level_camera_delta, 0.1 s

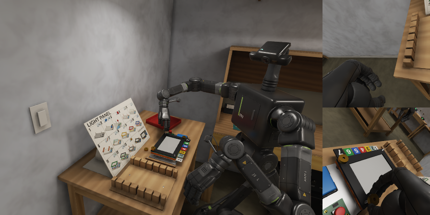R 63 571 1053, -1 100 1, 12 1 -99, 17, tips 15 30 124, 23 61 125, 7 62 125, -10 42 56, -22 42 51. L 153 532 491, 0 100 0, 93 0 37, 18, tips 15 -30 125, 21 -63 125, 4 -64 126, -13 -64 121, -27 -65 109. Base. Camera 656, 2 37 93, 100 -6 0

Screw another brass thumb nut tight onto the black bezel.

R501504500499500499485t501519494i498491497m499490496r500500500l501499501 L500500500500500500501t500500500m500501500l500500500 B500500500
